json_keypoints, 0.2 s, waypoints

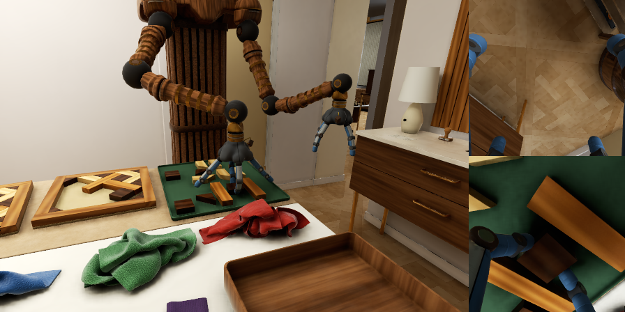R 716 -133 31, 0 0 -100, 97 -24 0, 54, tips 0 -36 179, 142 0 161, 0 38 178, -143 0 160. L 680 393 117, 0 0 -100, 0 -100 0, 195, tips 0 110 179, 110 0 179, 0 -110 179, -110 0 179. Base. Camera 1557 -540 466, -85 41 -32, 43 90 1
{"right": {"points": [716.2, -132.3, 151.0, 680.1, -123.6, 31.0, 752.3, -141.7, 31.0], "thumb": [0.0, -36.4, 178.5], "index": [142.1, 0.0, 161.1], "middle": [0.1, 37.6, 178.4], "ring": [-142.9, 0.0, 160.4]}, "left": {"points": [680.1, 392.7, 236.8, 679.8, 285.0, 116.8, 679.9, 500.4, 116.8], "thumb": [0.0, 109.7, 178.8], "index": [109.7, 0.0, 178.8], "middle": [0.0, -109.8, 178.8], "ring": [-109.8, 0.0, 178.8]}, "base": [0.0, 0.0, 0.000]}

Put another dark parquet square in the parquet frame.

{"right": {"points": [716.3, -132.5, 152.0, 687.8, -125.8, 32.0, 744.9, -140.0, 32.1], "thumb": [0.0, -24.4, 173.5], "index": [132.1, 0.0, 168.1], "middle": [0.2, 19.6, 171.4], "ring": [-134.9, 0.0, 166.4]}, "left": {"points": [680.2, 392.9, 236.8, 679.8, 285.1, 116.8, 679.9, 500.5, 116.7]}, "base": [0.0, 0.1, 0.000]}
